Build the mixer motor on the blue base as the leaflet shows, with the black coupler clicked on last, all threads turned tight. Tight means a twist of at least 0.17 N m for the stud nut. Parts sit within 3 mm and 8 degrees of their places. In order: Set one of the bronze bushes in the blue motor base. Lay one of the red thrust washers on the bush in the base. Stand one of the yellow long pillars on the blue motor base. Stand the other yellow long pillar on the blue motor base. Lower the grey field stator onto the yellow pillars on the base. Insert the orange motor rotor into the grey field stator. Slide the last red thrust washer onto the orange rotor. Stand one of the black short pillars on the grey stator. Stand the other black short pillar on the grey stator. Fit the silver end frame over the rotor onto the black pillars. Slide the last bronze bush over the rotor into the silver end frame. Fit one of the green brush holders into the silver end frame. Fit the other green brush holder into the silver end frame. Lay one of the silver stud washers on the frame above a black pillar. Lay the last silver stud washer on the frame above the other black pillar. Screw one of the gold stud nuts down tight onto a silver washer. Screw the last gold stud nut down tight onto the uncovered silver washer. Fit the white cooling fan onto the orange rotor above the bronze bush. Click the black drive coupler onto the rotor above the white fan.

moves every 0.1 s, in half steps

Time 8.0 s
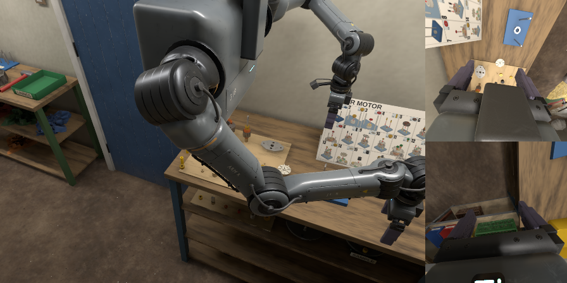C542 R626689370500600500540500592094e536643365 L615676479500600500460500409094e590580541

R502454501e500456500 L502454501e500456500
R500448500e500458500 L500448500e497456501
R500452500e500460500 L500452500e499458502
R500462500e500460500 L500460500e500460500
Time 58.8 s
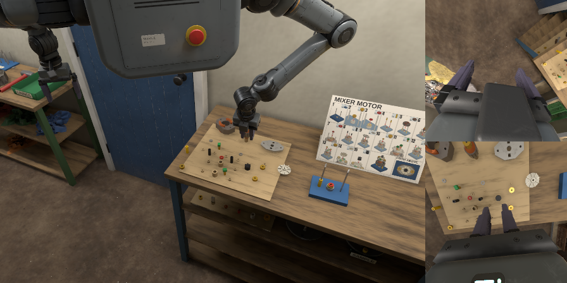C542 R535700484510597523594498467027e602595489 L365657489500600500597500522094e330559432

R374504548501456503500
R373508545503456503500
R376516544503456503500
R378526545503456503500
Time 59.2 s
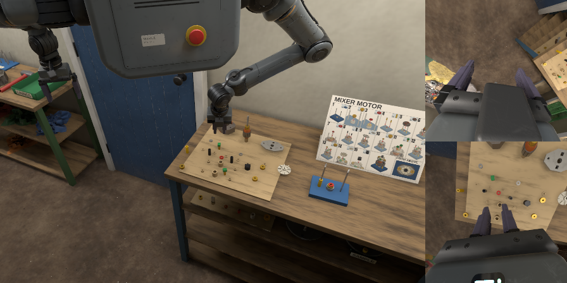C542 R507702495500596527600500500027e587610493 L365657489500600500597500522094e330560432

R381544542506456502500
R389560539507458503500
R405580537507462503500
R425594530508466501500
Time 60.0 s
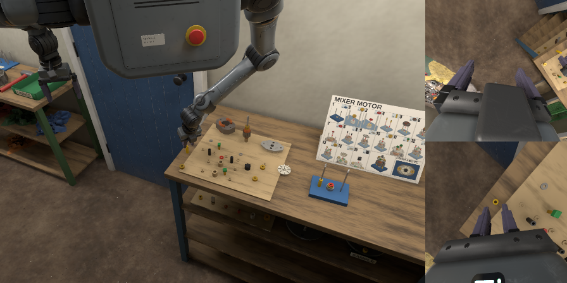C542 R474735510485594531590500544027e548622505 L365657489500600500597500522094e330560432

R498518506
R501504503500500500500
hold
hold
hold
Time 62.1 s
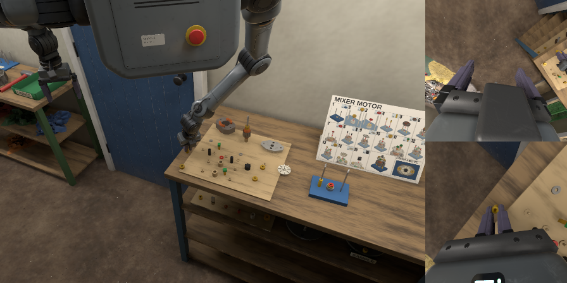C542 R472742512485594531590500544013e542625502 L365657489500600500597500522094e330560432

R514442497498504499500
R531424489496512500500
R564424476493524501500
R592434464491536501500
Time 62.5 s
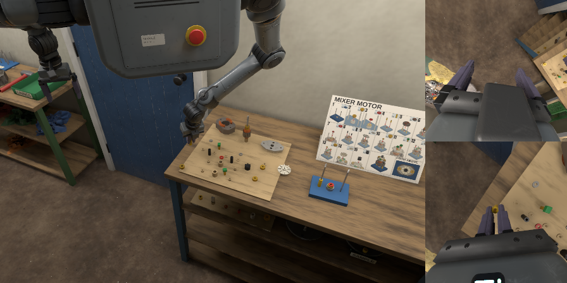C542 R480727510487595529594502535013e557620505 L365657489500600500597500522094e330559431

R609438456489542500500
R611438455488544502500
R615438456489544500500
R616440454492544499500
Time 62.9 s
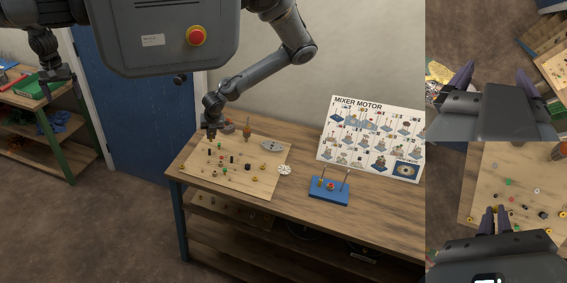C542 R504713500495597524600504503013e582612497 L365657489500600500597500522094e330559431

R617446453492544499500
R619450452492546499500
R621456452493546497500
R624464451495546496500
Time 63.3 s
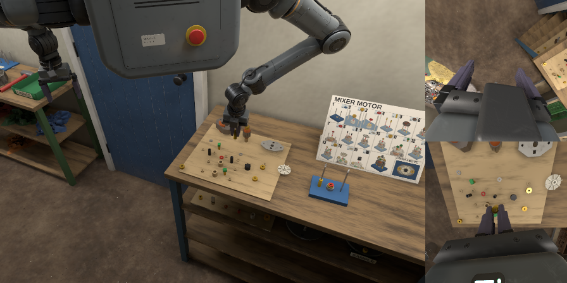C542 R530702489503598519595503469013e602596487 L365657489500600500597500522094e330559431

R624470451497548497500
R626476450497546497500
R626484450498546495500
R626490450498546495500
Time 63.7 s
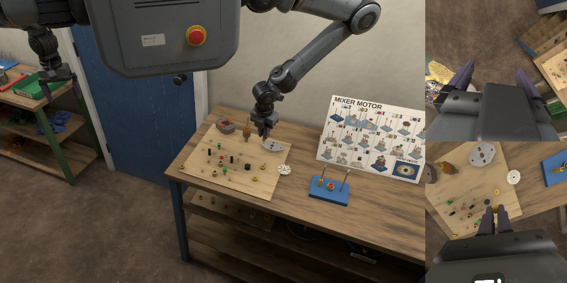C542 R558696478512598514578499437013e614577479 L365657489500600500597500522094e330559431

R626494450500544494500
R626498450501544492500
R627500448501544492500
R626500450503544493500
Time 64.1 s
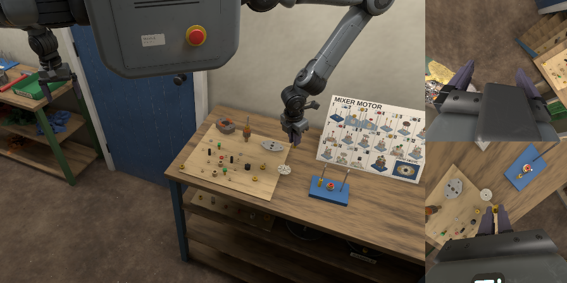C542 R586695467521597508551496414013e617563476 L365657489500600500597500522094e330559431

R627498448503544493500
R626498450503544493500
R626500452506544492500
R618502453506542490500
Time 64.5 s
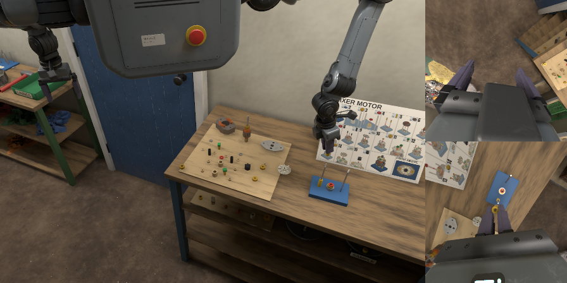C542 R615695455529596503519498402013e618557474 L365657489500600500597500522094e330559431

R599512458504534491500
R572526471503526493500
R539534484502514494500
R514532493501506498500
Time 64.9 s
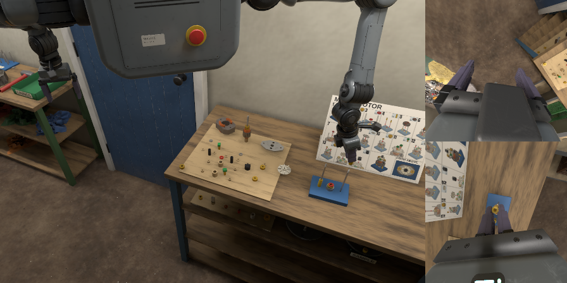C542 R631700448534594500499500400013e618562474 L365657489500600500597500522094e330559432

R503518499
hold
hold
hold
hold
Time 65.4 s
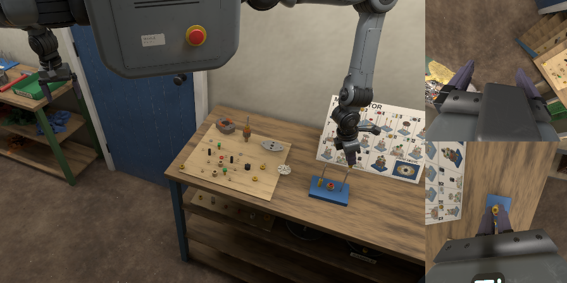C542 R632702448534594499498500400013e618564474 L365657489500600500597500522094e330559432

hold
hold
R498510499
R499518497
R499520497
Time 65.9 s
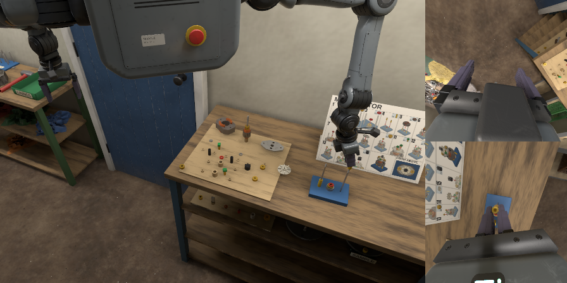C542 R632705448534594499498500400013e618566473 L365657489500600500597500522094e330560432

R500522500
R500532500
R500538500
R500526500
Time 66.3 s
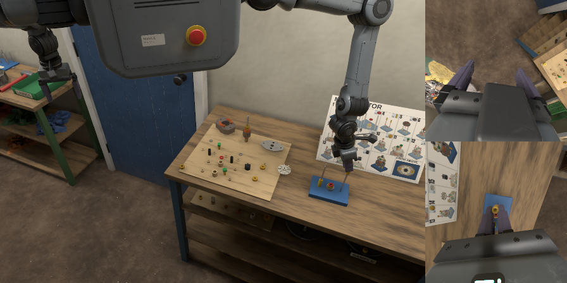C542 R631712448534594499498500400013e616573473 L365657489500600500597500522094e330560432

hold
hold
hold
R500514500
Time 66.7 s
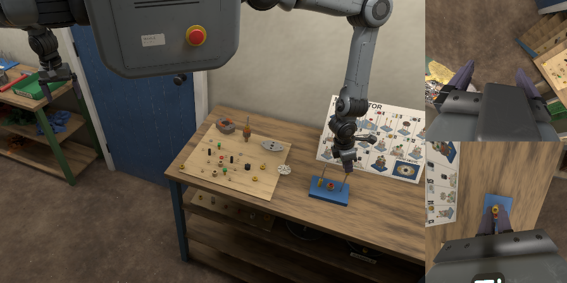C542 R632712448534594499498500400013e616574473 L365657489500600500597500522094e330559432

R500532500e490532504
R498554499
R499572502
R498580499
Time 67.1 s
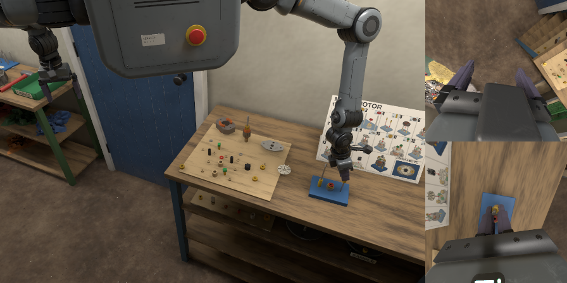C542 R632726448534594499498500400013e612585472 L365657489500600500597500522094e330559432

R500576500
R500558500
R500538500
R500520500
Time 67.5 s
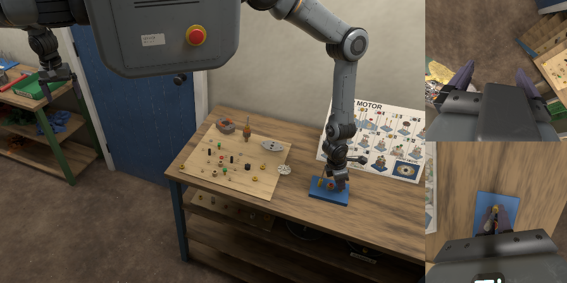C542 R632738448534594499498500400013e606598470 L365657489500600500597500522094e330559432

R500510500
hold
hold
R500502500500500500510
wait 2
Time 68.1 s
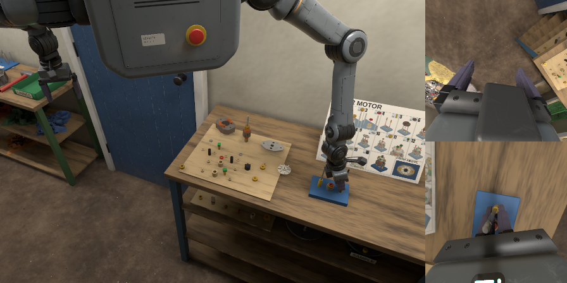C542 R632738448535594499498500400018e605599469 L365657489500600500597500522094e330559432

hold
hold
hold
R502482501
R500462500
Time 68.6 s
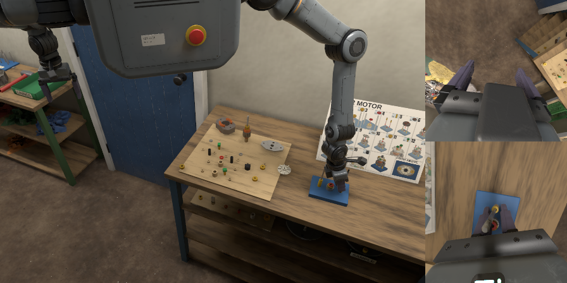C542 R631737448534594499498500400023e606598470 L365657489500600500597500522094e330559432

R502432501
R500404500
R502382501
R500374500
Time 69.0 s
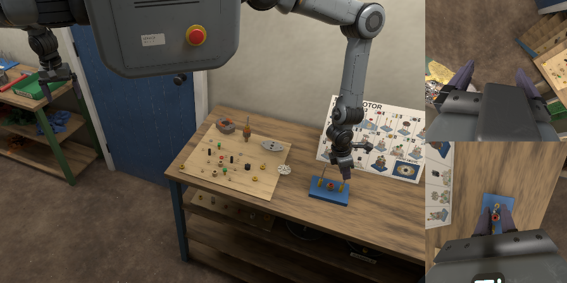C542 R632717448535594499498500400023e615578473 L365657489500600500597500522094e330559432

R493390508501502503500
R479414520503504503540
R450450544505510504540
R424482568506516507540
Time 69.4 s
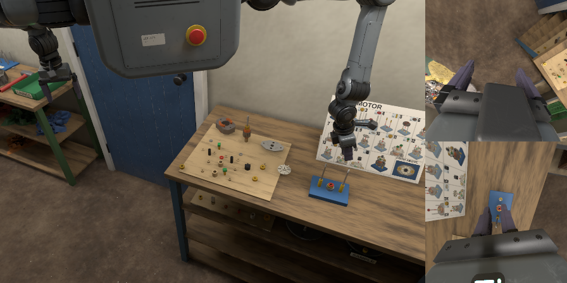C542 R626698453533594500494502400023e618559474 L365657489500600500597500522094e330559432

R407498585505520509540
R403500590505522509540
R401500594507522509537
R399502593507522509500
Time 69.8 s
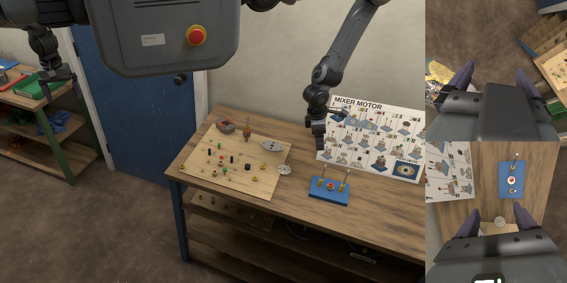C542 R605697473527596500478506403080e618558476 L365657489500600500597500522094e330559432

R398502592505524509500
R399502593505524509500
R399504593505522509500
R400508591503522508500e474564543
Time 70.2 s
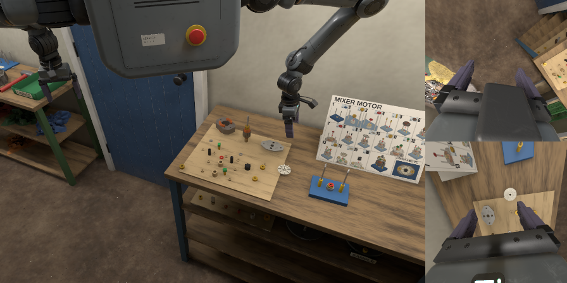C542 R582698494520598500460508409088e615569481 L365657489500600500597500522094e330559432

R400514591503524508500e464568552
R401516594505524509500
R402522587503524508500
R402526587503524508500
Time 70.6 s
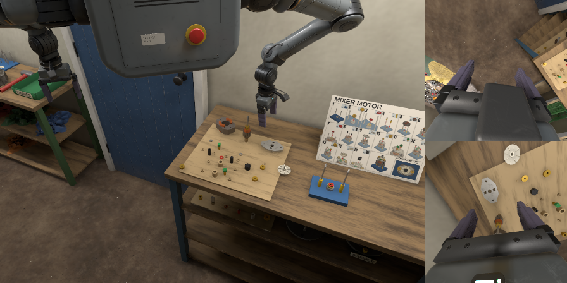C542 R560702515513599500444508418088e605584493 L365657489500600500597500522094e330559432

R403530590503522510500
R403534590503522510500
R403536588503524508500
R404540586501524509500e412550551
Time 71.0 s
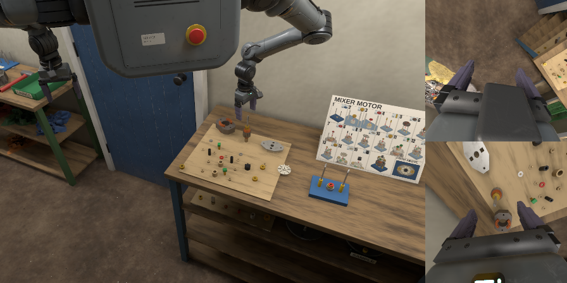C542 R539709535507600500429505430088e589599504 L365657489500600500597500522094e330559432

R409546584501522509500
R418552579501520507500
R439568555502516505500
R461578536503510503500
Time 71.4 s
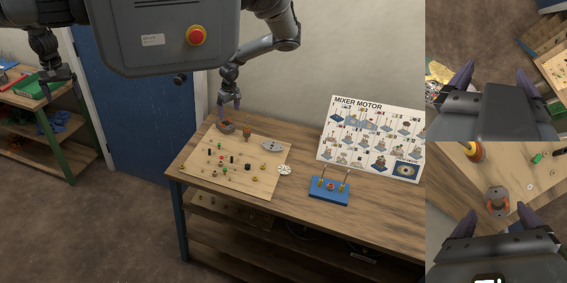C542 R521721552501600500419500441088e567609512 L365657489500600500597500522094e330559432

R482566517
R495544507
R504522502
R505506498500500500500
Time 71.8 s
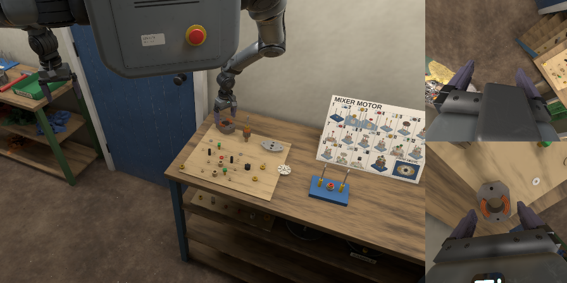C542 R518732554500600500418500443088e557614512 L365657489500600500597500522094e330559432

hold
hold
R500500500
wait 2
R501510503
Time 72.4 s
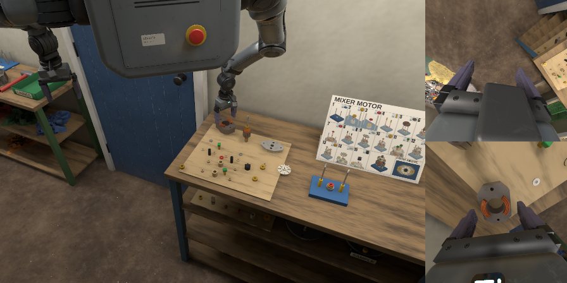C542 R518732554500600500418500443088e558613512 L365657489500600500597500522094e330559432

R501520503
R499532502500502500500
R500540500
R500532500
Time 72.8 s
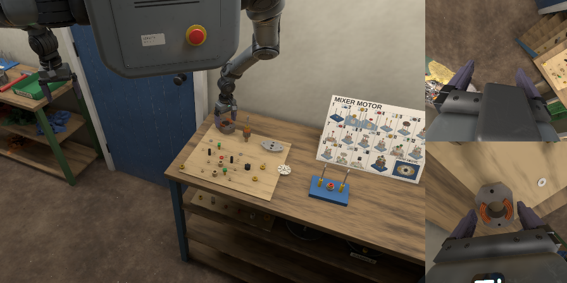C542 R519739554500600500418500443088e551616512 L365657489500600500597500522094e330559432

R500518500500500500477
R502508501
R500504500
hold
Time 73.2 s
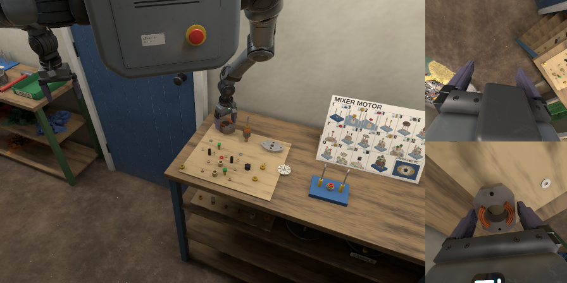C542 R519741554500600500417500444083e547617512 L365657489500600500597500522094e330559432

hold
hold
hold
hold
R500486500
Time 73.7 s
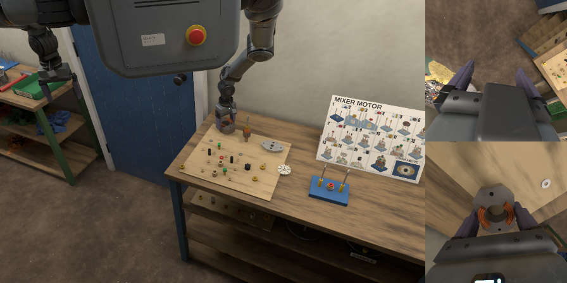C542 R519741554500600500418500443075e547617512 L365657489500600500597500522094e330559432

R500468500
R501434503
R505406504502498501500e589460510
R519380490502494501500e602450505
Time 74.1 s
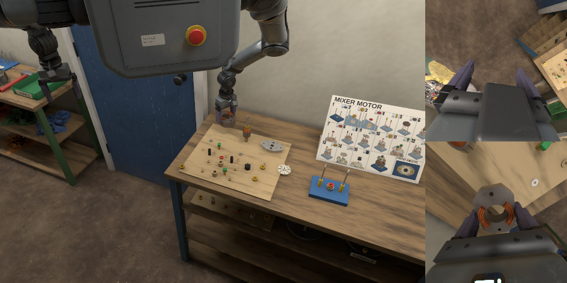C542 R519727553500600500418500442075e560613512 L365657489500600500597500522094e330559431

R533372472500492500500e606446494
R549384460499490502500e604444484
R558398448499488502500e599444474
R570412436500488500500e597440464
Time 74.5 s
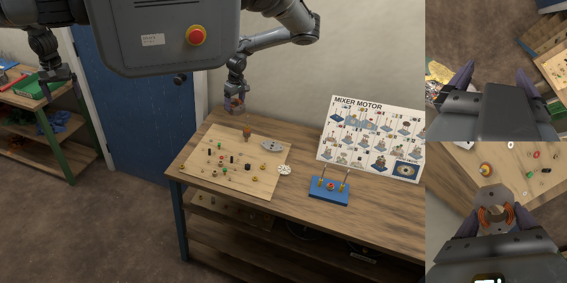C542 R530703542500600500423500436075e584600508 L365657489500600500597500522094e330559432

R577428428500486500500e594434456
R586446421500486500500e587432447
R590460418500486500500e578428441
R591474414498486499500e570424440
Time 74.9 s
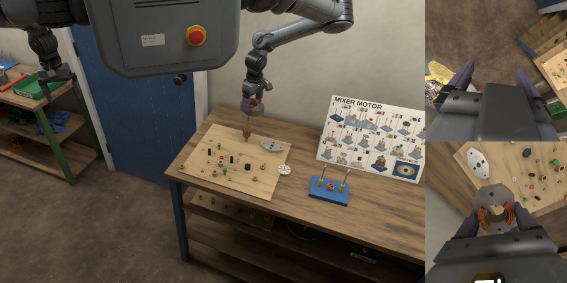C542 R549693524500600500431500428075e603586496 L365657489500600500597500522094e330559431

R591484414498486499500e557426441
R592490412500486500500e551416443
R594492413500486500500
R594492413500486500500
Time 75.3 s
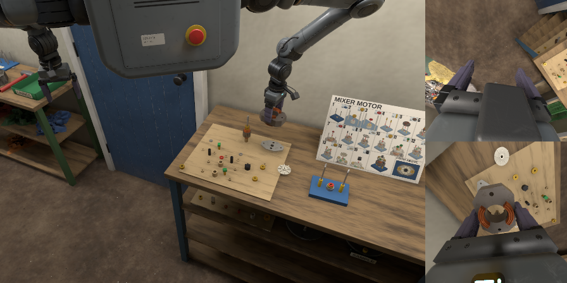C542 R569693504500600500439500421075e614568484 L365657489500600500597500522094e330559432

R594492413500486500500
R592492412498486499500
R594492413499488497500
R594492413501488498500
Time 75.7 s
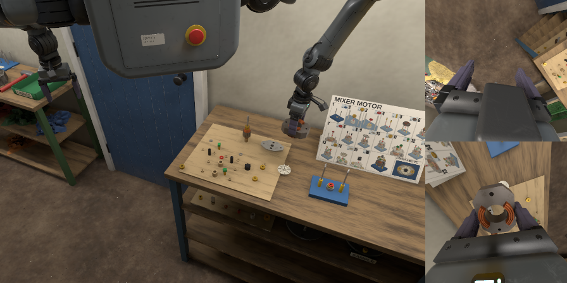C542 R589693485500600500448500415075e618554477 L365657489500600500597500522094e330559432

R595492411500486500500
R594492413498486499500
R594492413499486497500
R591492414499488497500
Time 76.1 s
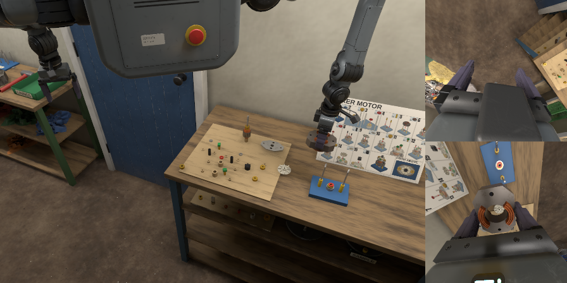C542 R609693465500600500458500409075e618548475 L365657489500600500597500522094e330559432

R588498417498488499500
R570520436500490500500
R546538456501494498500
R520538478
